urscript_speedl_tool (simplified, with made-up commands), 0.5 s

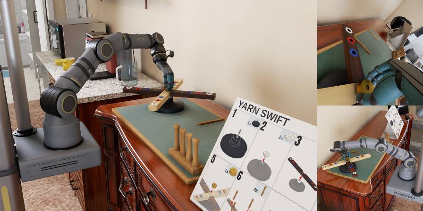R 34 455 1544, 1 100 -1, 39 -1 -92, 26, tips 14 18 105, 18 57 106, 3 57 106. Base. Camera 565, -1 33 94, 100 2 0

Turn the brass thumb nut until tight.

speedl(in_tool([-0.001, 0.002, 0.000, 0.01, 0.00, -0.96]), a=5)
rq_move(141)
set_thumb([-0.001, -0.021, 0.000])
set_index([0.000, 0.021, 0.001])
set_middle([-0.001, 0.017, 0.000])
set_base([0.000, 0.000, 0.000])
